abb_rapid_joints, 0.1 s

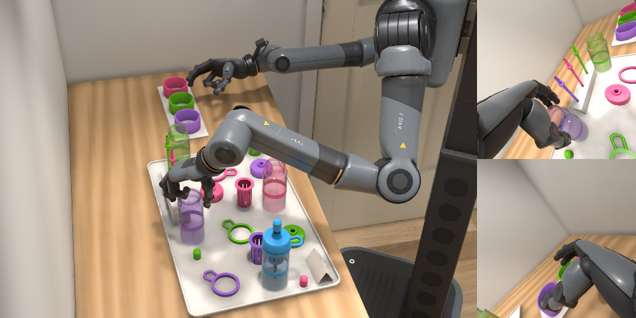R joints 7 10 -32 91 32 -13 61, 600 36 102, 24 94 -25, 97 -25 0, 75, tips 17 1 123, 28 93 125, 6 93 125, -13 40 67. L joints -16 32 24 118 44 -74 -9, 432 494 129, 0 1 -100, -100 2 0, 61, tips 17 -8 124, 27 -85 125, 6 -86 124, -13 -40 67. Torso joints 770. Camera -85 1511 1183, 28 -72 -64, -93 -37 0
T_ROB_R: MoveAbsJ [6.6,9.9,-31.5,90.6,31.8,-13.1,60.8], vmax, fine, tool0;
T_ROB_R: g_MoveTo 75.4;
T_ROB_R: Set_thumb [17.1,0.9,123.5];
T_ROB_R: Set_index [27.8,92.7,124.7];
T_ROB_R: Set_middle [5.6,92.9,124.6];
T_ROB_R: Set_ring [-13.1,39.9,66.8];
T_ROB_L: MoveAbsJ [-16.1,32.4,24.3,117.9,44.3,-74.4,-8.8], vmax, fine, tool0;
T_ROB_L: g_MoveTo 61.3;
T_ROB_L: Set_thumb [17.0,-7.8,123.7];
T_ROB_L: Set_index [27.1,-85.4,124.8];
T_ROB_L: Set_middle [5.6,-85.9,124.4];
T_ROB_L: Set_ring [-13.1,-40.2,66.7];
Set_torso [770.1];

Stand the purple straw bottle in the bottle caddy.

T_ROB_R: g_MoveTo 75.6;
T_ROB_R: Set_thumb [17.1,0.8,123.4];
T_ROB_R: Set_index [27.8,92.4,124.6];
T_ROB_R: Set_middle [5.6,92.8,124.6];
T_ROB_R: Set_ring [-13.2,39.8,66.8];
T_ROB_L: MoveAbsJ [-16.1,32.4,24.3,117.9,44.4,-74.3,-8.9], vmax, fine, tool0;
T_ROB_L: g_MoveTo 61.0;
T_ROB_L: Set_thumb [17.0,-9.1,123.7];
T_ROB_L: Set_index [27.0,-84.5,124.8];
T_ROB_L: Set_middle [5.6,-84.4,124.4];
T_ROB_L: Set_ring [-13.1,-40.5,66.7];
